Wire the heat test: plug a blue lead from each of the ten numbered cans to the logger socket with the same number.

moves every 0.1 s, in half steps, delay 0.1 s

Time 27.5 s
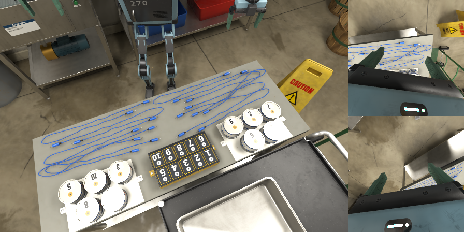C564 R369636437501600500600499504110e336598505 L574651437500600500600500504110e593603511

hold
B503499502
B510496506
B519492511
B529488516
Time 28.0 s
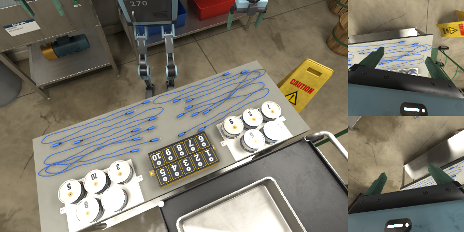C564 R370635432501600499600500506110e335598498 L574651436500600500600500506110e592603510

B538485522
B546483526
B552480530
B557478533
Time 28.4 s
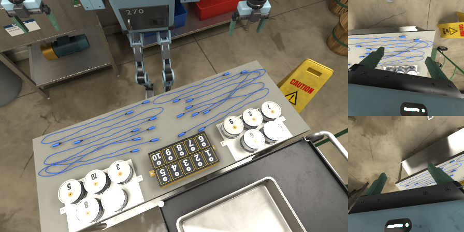C564 R372636405501600500599499514110e332598469 L576651424500600500599500513110e588603500

B560477535
B562477535
B562477536
B561478535
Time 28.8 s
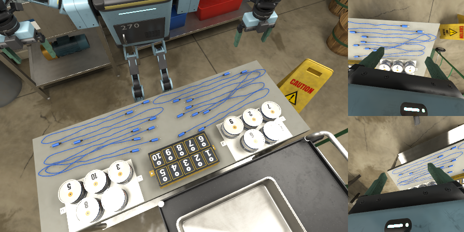C564 R379636367501600500597499525110e333598427 L579651409500600500597500524110e584603486

B558479534
B553480531
B547481528
B541484524
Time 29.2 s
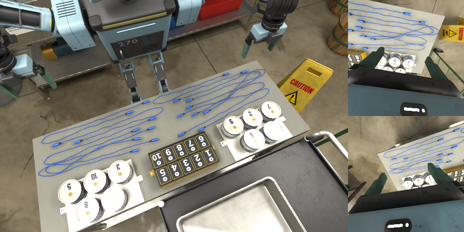C564 R389636335501600500594499534110e337598391 L585651396500600500594500533110e581603474

B533487519
B524491514
B514494508
hold
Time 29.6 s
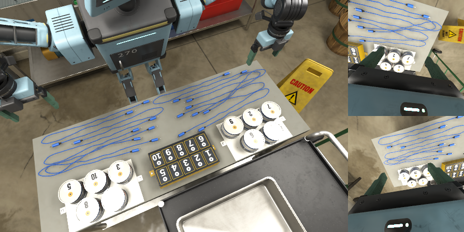C564 R395636320501600500592499538110e340598374 L587651390500600500593500538110e580603468

hold
hold
hold
hold
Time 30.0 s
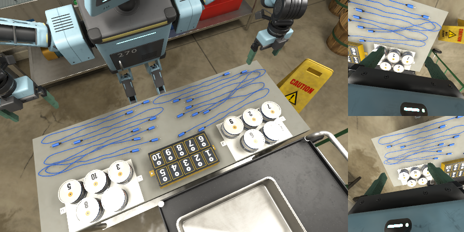C564 R394636322501600500592499538110e340598374 L587651392500600500593500538110e580603468

hold
hold
hold
hold
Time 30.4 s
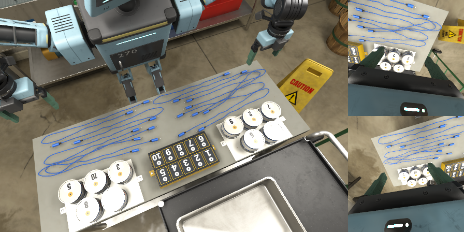C564 R394636321501600500592499538110e340598374 L587651391500600500593500538110e580603468

hold
hold
hold
R496500500499504498500
R493502500500508496500
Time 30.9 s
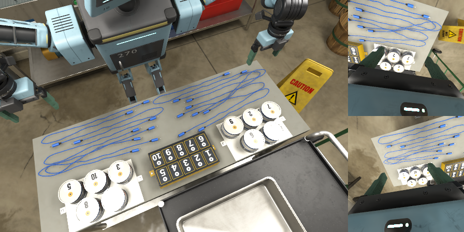C564 R394636321501600500593499538110e340598374 L587651391500600500593500538110e580603468

R489504497499512491500
R486504497498516489500
R483504499498520489500
R483506499499522487500
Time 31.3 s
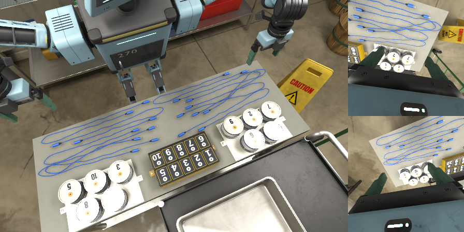C564 R392636321506600499595494530110e336601375 L587651391500600500593500538110e580603468

R482508497500526481500
R480510498502528480500
R482514497501530478500
R486516497502534476500
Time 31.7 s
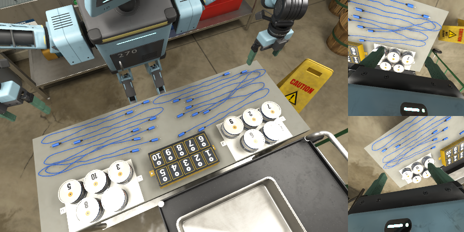C564 R388638321521598496598480508110e328611378 L587651391500600500593500538110e580603468

R488518496507534473500
R492518495508534471500
R500520496510536470500
R507520496513534467500
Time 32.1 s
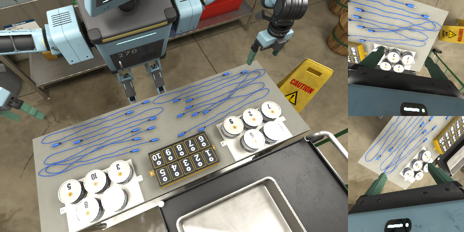C564 R386642320539592493590460481110e321626379 L587651391500600500593500538110e580603468

R516522495516532465500
R525520494519532463500
R534516494521530461500
R544514495524526462500e509590480 Le500500500
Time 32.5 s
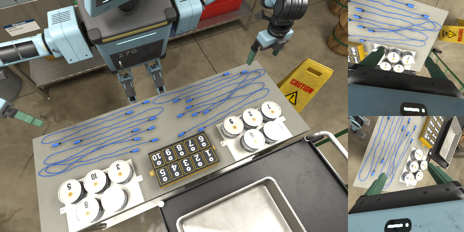C564 R390647319561579492568442454110e319644378 L587651391500600500593500538110e580603468

R555510497528524462500e521592469
R570510495534520463500e531592462
R571520490536516471500e540576457
R569528486533512485500e541550456
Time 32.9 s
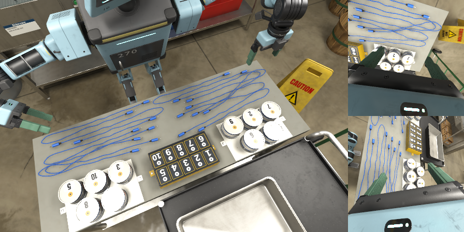C564 R403649318579561496542441431110e325663370 L587651391500600500593500538110e580603468

R562536486530508496500e537530461
R557536486526506501500e534514463
R556540487524504504500e531512467
R558538491523504507500e533506466
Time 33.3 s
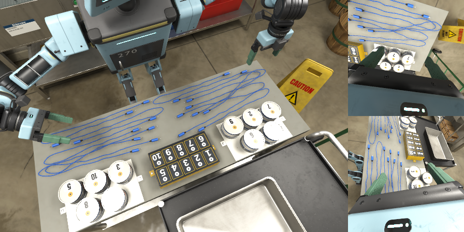C564 R417657315581558504536457417110e333668361 L587651391500600500593500538110e580603468

R560534494520504509500e533500466
R559534497519504512500e533498466
R558534500517504513500e534496468
R555530502514504512500e534490468
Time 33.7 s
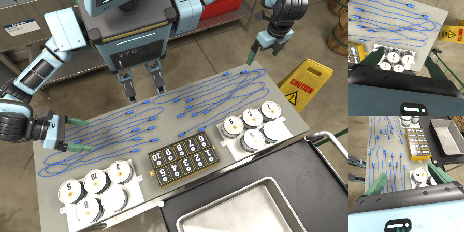C564 R430665314576563512536473411110e341668354 L587651391500600500593500538110e580603468

R553528503513504513500e533486470
R549528503512504516500e533484470
R544524504508504516500e533480473
R543526505508504516500e531482474
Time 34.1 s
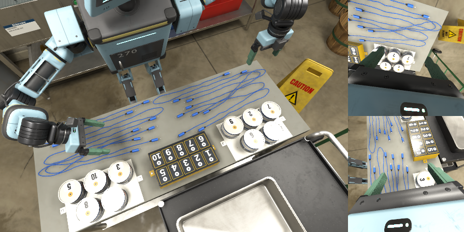C564 R441672314569570517536487408110e348664347 L587651391500600500593500538110e580603468

R538522505505504516500e529478478
R533524504505504516500e527478479
R527518502502504515500e525478483
R523520503502504515500e523480484
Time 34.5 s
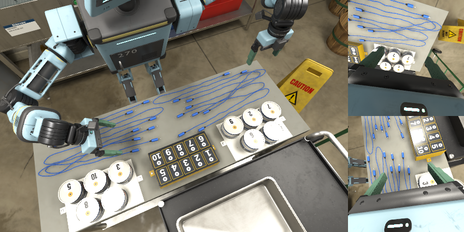C564 R449677315560578518534495406110e354660342 L587651391500600500593500538110e580603468

R522514501501504513500e522480487
R516516500500506512500e519482489
R513512499499504510500e514482492
R510512501499504510500e514486492
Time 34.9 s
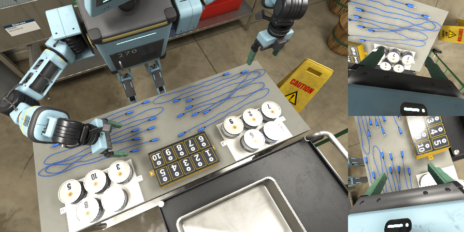C564 R453681315553583516531499405110e359655340 L587651391500600500593500538110e580603468

R508508498498504508500e510486494
R506506499500502507500e509488495
R504504500500502504500
hold
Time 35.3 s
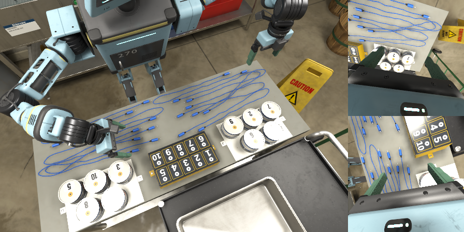C564 R455682315548586515529500404110e361653339 L587651391500600500593500538110e580603468

hold
hold
hold
L502502503498496501500
L506502506497492502500
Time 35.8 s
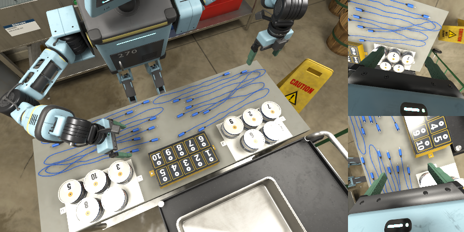C564 R455683315548586515529500404110e361653339 L587651391500600500593500538110e580603468

L509504511495486503500
L512506516496480505500e502506522
L513510518495476508500e502508527
L514512519492472510500e505516532
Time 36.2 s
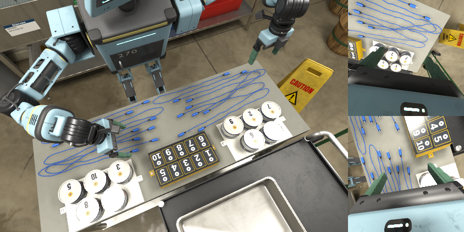C564 R455682315548586515529500404110e361653339 L589652394497600496587505549110e581605473

R500502500 L515516521490468511500e508526540
L513520522489464513500e508530540
L511524519490460518500e509536541
L508528516489458521500e509540539
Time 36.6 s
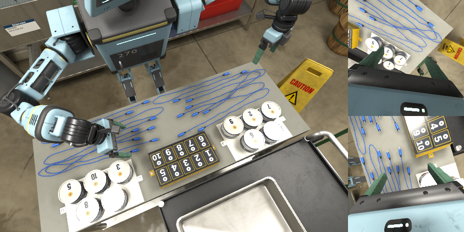C564 R455683315548586515529500404110e361653339 L592656398489599487571517569110e583612482

L506532513490458522500e509546539
L502536508491458524500e512556535
L497540499491458527500e513564529
L493544492492460529500
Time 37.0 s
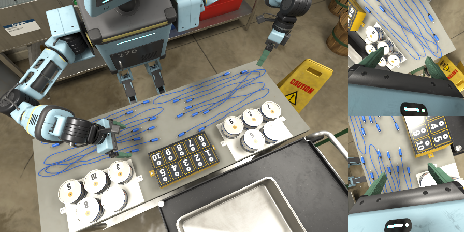C564 R455683315548586515529500404110e361653339 L593663401478594474540533585110e586624490

L488546484493462530500e513574513
L481546472494464532500e513576502
L470544462497468534500e514580489
L459540452497472534500e512574477
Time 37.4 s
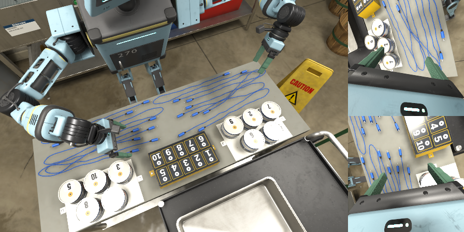C564 R455683315548586515529500404110e361653339 L590674396466586461505543590110e589641490

L451534443499476533500e512568469
L441534438502480534500e511568456
L431514429503482531500e508558448
L424516429506486529500e507550442
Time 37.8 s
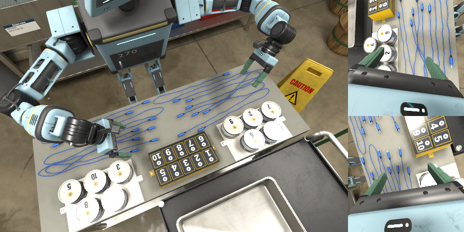C564 R455682315548586514529500404110e361653339 L578681383452575454479540589110e591656481

L420506429507490526500e505540436
L414498431507494524500e503532432
L411494435507496519500e500524427
L414492440508498516500e498516427
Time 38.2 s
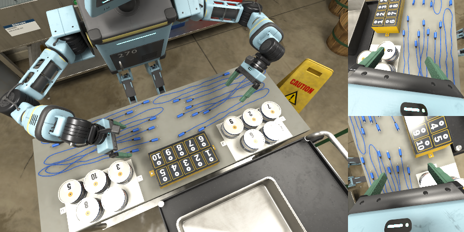C564 R455683315548586515529500404110e361653339 L560682368441567455466530589110e592663465

L417490445509500511500e496508428
L422488449507500508500e494502429
L426488456508500505500e493496434
L432488462507500503500e490492438
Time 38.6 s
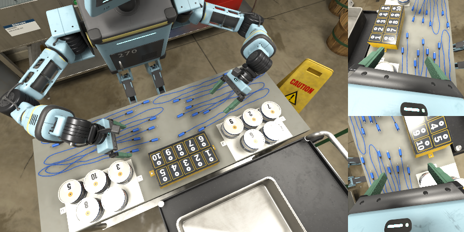C564 R455683315548586515529500404110e361653339 L542680356436565459464521591110e590664449

L438488467504502500500e490488445
L447492474506502499500e490486452
L454492479e491486459
L462492483503500498500e492488467
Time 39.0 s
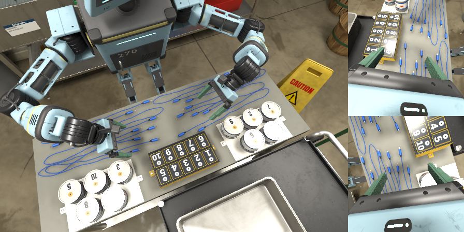C564 R455683315548586515529500404110e361653339 L529677349436567463464517592110e588661438

L469494488e493490474
L479494492502500499500e494490483
L489500497
hold
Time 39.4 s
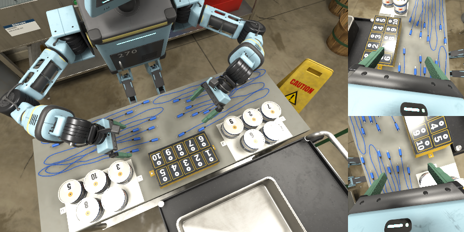C564 R455683315548586515529500404110e361653339 L523676347437569465465515592110e587659434

hold
hold
R500508500500500500460 L491508494499496503460
R502522499500500500460 L481520484501490506460
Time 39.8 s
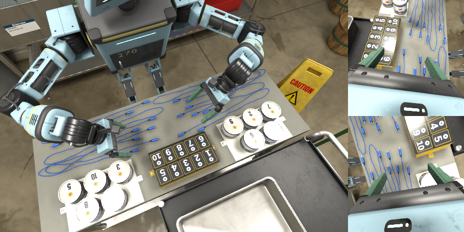C564 R455683315548586515529500404110e361653339 L522676346437568464464515592110e587660434

R501542497500500500460 L465540470503480512460
R502558496498500501460 L452558459504470519460
R501574497498500501460 L448582457505466520460
R501578497500500500460 L454594463503468520464
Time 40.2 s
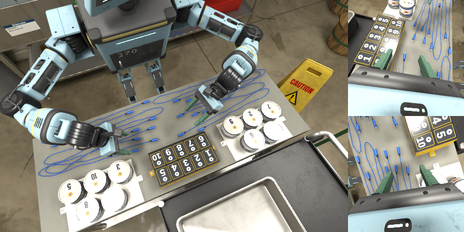C564 R455691315548587514529500404070e360657339 L515684340436564457450509586063e585665432

R501570497500500500460 L468590475502476515500e486546497
R502554499500500500460e499516503 L486576488502484511500e489534502
R500536500500500500472 L494554494
R500518500 L496532498
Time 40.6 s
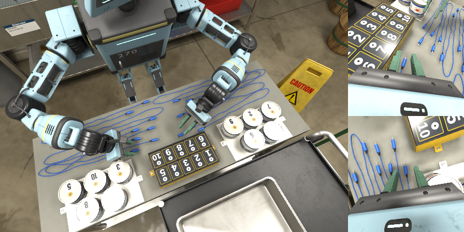C564 R455707315548587514529500404028e360663340 L508705334438557446434500575027e581676430

R498512501 L499516498
hold
hold
hold
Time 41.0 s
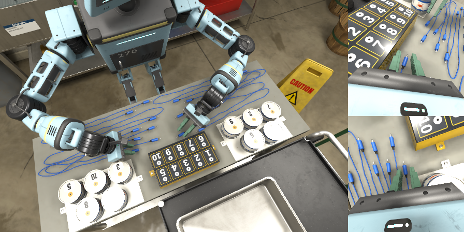C564 R455709315548587514529500404021e360663341 L508708334438557446434500575027e580677430

R504516507500502500500 L499514505
R507532512 L498528508500502500500
R506536510500502500500 L498532508500504500500
R501528502 L499526503
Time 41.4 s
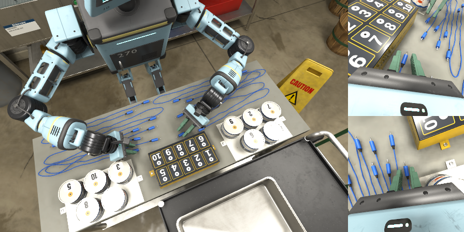C564 R456714316548587514528500404021e360666341 L507712335438557447435500576027e580679431

R500522500 L500522500
R499516498 L500516500
R500510500 L500510500
R500508500 L500506500
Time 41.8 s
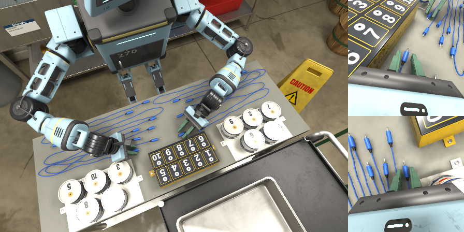C564 R456718316548587513528499404021e360667341 L507715335437557447436500576027e579680432

hold
hold
R500506500501500502479 L500506500502500499473
hold
hold
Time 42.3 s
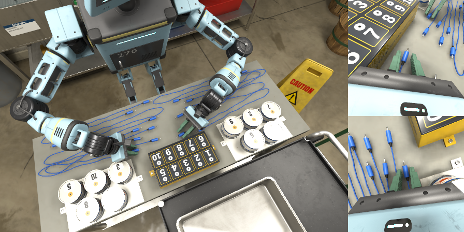C564 R456718317548587514528500404014e360667341 L507715335437557447436500576014e579681432

hold
hold
hold
hold
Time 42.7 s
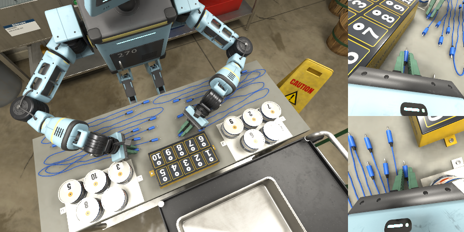C564 R456718317548587514528500404012e360667341 L507715336437557447436500577012e579681432

hold
R500500496 L501500495
R499494494 L500494493501500497500
R498478492495496503500 L498480492500504493500
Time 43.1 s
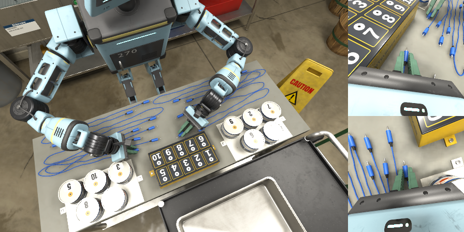C564 R456718316547587514528500404012e360667341 L507715335438558447436500576012e579680431

R497464490486490508500 L495466491498510485500
R495456489475480517500 L495456489496522470500
R494452487465474524500 L494454487497532457500e491440442
R496450486458470528500 L494452487498536450500
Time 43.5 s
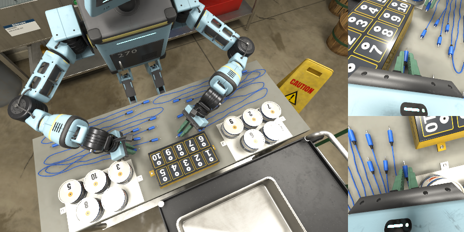C564 R455709314536593503541487410012e363661339 L506706332443569455450515585012e578672423

R496450486458468530500 L494452487497536448500
R494450487458468530500e528452485 L494452487496536447500
R493450485458468530500 L495452484496536447500
R494450483457468529500 L491454482497538448500
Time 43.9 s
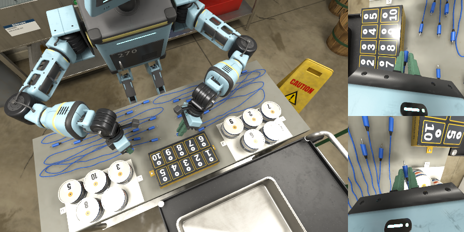C564 R454698310517596478566473430012e369651336 L505696329464587466485531594012e572657409

R494452483457468529500 L490458476497538448500
R492454479458468530500 L486464469496536447500
R491458473458468530500 L484472463494536448500
R486464466458468530500 L481482458495536449500e428448450
